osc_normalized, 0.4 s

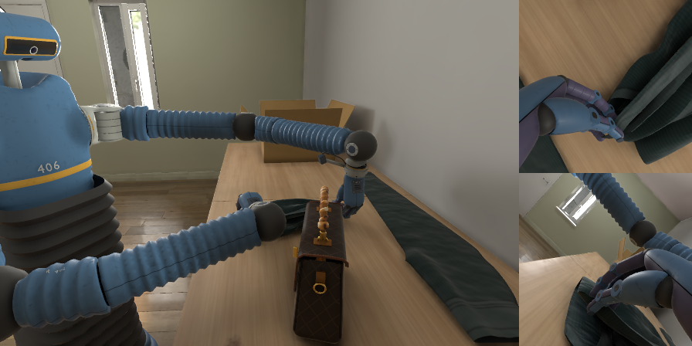R 638 264 851, -42 43 -80, -56 57 60, 4, tips 15 33 144, 23 51 142, 6 51 142, -10 49 139. L 843 496 857, -51 51 -69, -49 49 72, 2, tips 15 -33 144, 23 -51 142, 6 -51 142, -11 -46 137. Camera 1072 -352 1267, -49 80 -33, 86 52 -2

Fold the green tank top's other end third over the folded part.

[0.030, -0.039, -0.013, 0.016, 0.011, 0.000, 1.00, 0.000, 0.000, 0.000, 0.000, 0.000, 0.000, 0.000, 0.000, 0.000, 0.000, 0.000, 0.000, 0.031, -0.033, -0.015, 0.008, 0.009, -0.011, 1.00, 0.000, 0.000, 0.000, -0.004, 0.008, 0.002, 0.000, 0.000, 0.000, 0.000, 0.000, 0.000]
